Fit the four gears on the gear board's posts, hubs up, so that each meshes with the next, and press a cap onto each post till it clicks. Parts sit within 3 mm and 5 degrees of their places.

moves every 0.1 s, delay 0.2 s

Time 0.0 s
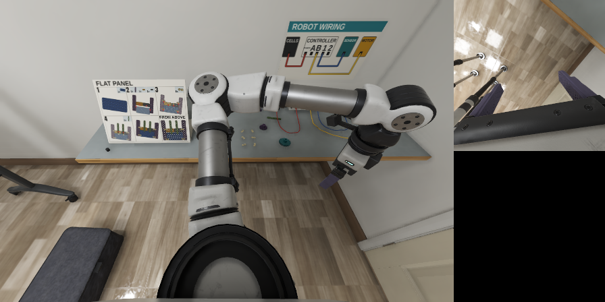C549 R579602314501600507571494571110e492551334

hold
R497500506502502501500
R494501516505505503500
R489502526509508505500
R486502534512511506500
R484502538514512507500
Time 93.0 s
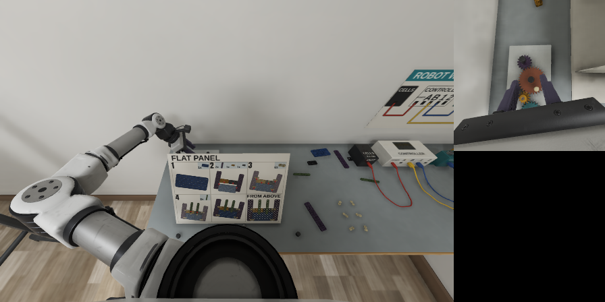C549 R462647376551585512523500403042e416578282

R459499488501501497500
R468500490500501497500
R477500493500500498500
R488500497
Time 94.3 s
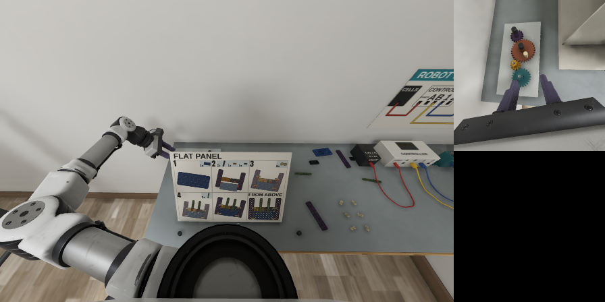C550 R441647369556582513523500403042e413581272

B438498550
B437498551
B441498547
B450499541
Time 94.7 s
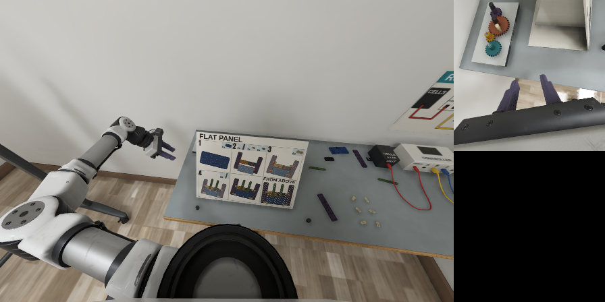C549 R441646370556582513523500403042e415581277

B463500531
B479500518
hold
hold
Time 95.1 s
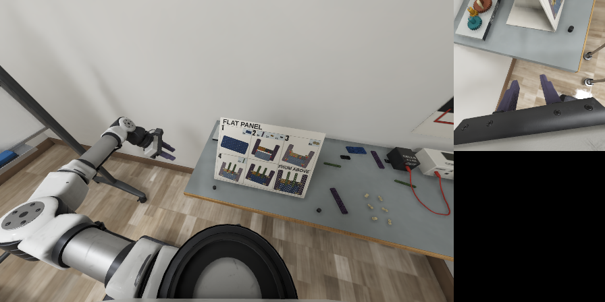C549 R441646370556582514523501403042e414581275

hold
hold
hold
hold
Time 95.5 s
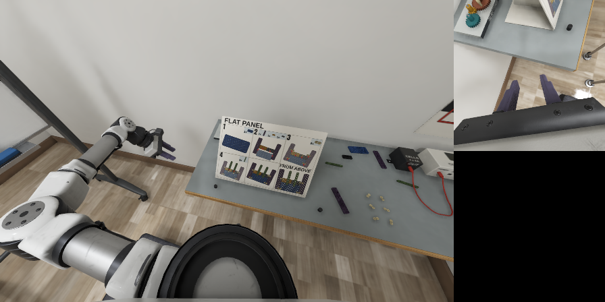C549 R441646370556582513523500403042e413581272

hold
hold
hold
R511503493500497500500
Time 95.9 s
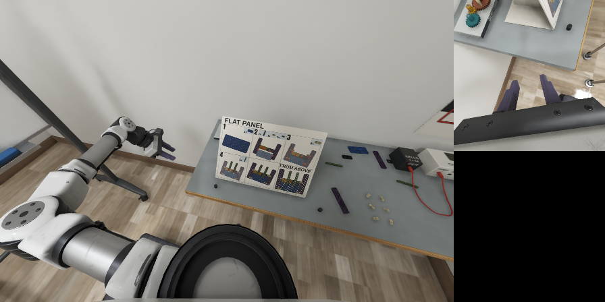C549 R441646370556582513523500403042e413581272

R524506485500494499500
R535509476500491499500
R541511472501490499500
R545512470501489499500
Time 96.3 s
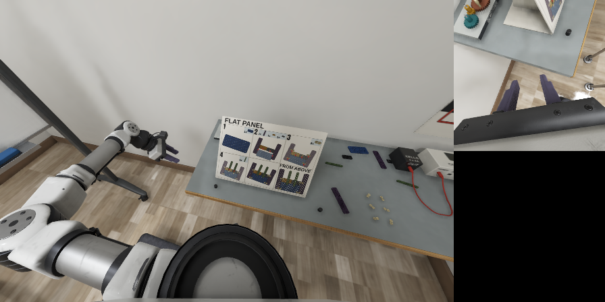C549 R447648366556581517528500404042e412581268

R546512470500488498500
R546512470500488498500
R546512470500488499500
R545512470501489499500
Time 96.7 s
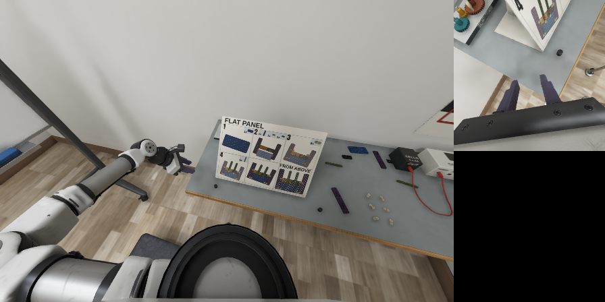C549 R465652354553580526543501410042e410579256

R543512472501489499500
R537515478500491499500
R529518485500493499500
R518521494
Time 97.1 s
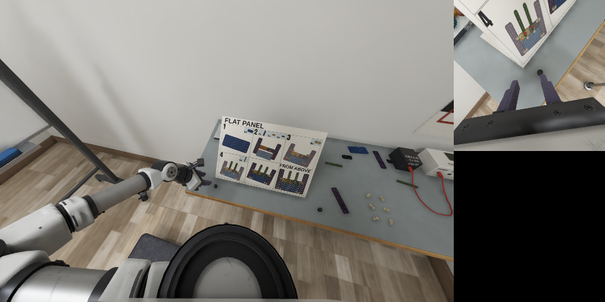C549 R483657342550579535557501418042e410572251

R510521500
R504514503
hold
hold
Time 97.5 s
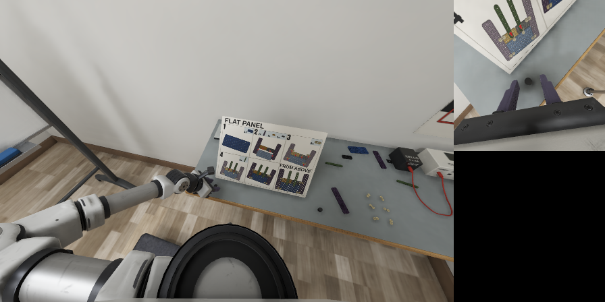C549 R490665340549579537560500420042e411572257

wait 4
R499500501
hold
hold
hold
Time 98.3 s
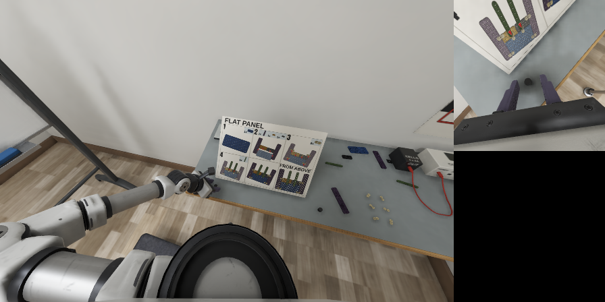C549 R490666340549579537560500420042e411573258

R503505504
R505510507500500500460
R505511507500500500460
R503508504500500500460
hold
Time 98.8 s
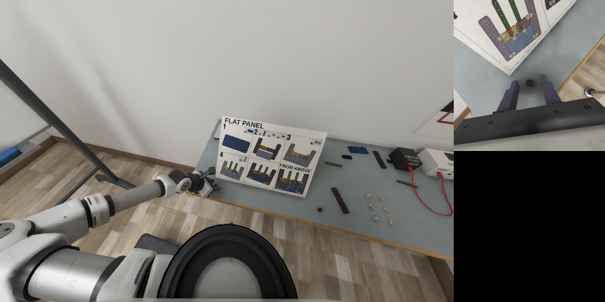C549 R490667342549579537560500420042e411575260

R500501500500500500468
hold
hold
hold
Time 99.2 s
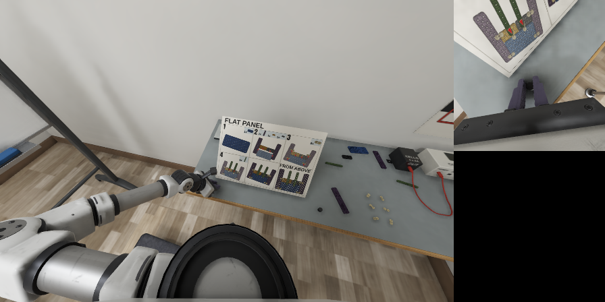C549 R491669343549579537560500420015e411577261

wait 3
R496490504
R491480509500501500500
R479476518500502500500
R470477526500503499500
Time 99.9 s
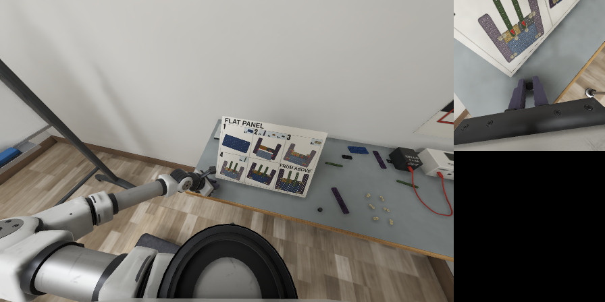C549 R490667344549579537560500420015e411576261

R464477532500504499500
R465477533500504499500
R469478536500504500500
R474480540500505500500
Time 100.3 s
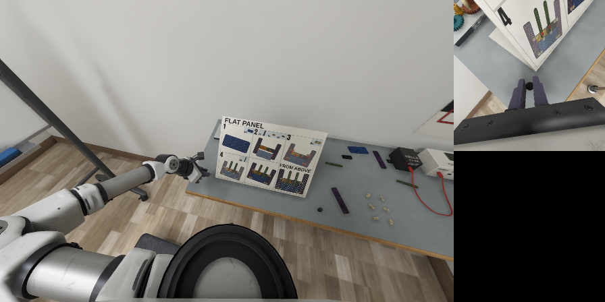C549 R478658354551579535556500417015e411573260

R484482546500505500500
R493484550500505500500
R505487551501505500500
R512491551501505501500
